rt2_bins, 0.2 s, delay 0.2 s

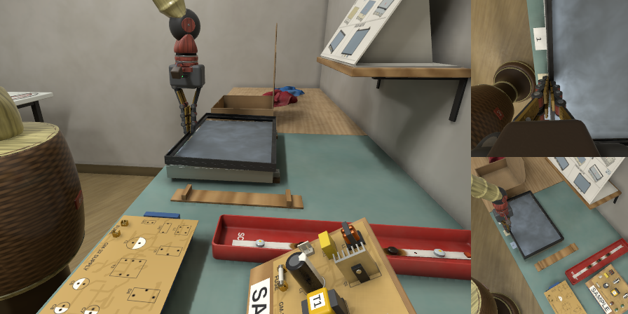R 515 95 66, -2 1 -100, 93 -36 -2, 2. Base. Camera 455 -744 300, 22 90 -37, 97 -23 0

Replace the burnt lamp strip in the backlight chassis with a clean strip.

0 127 128 124 129 129 127 255 128 128 128
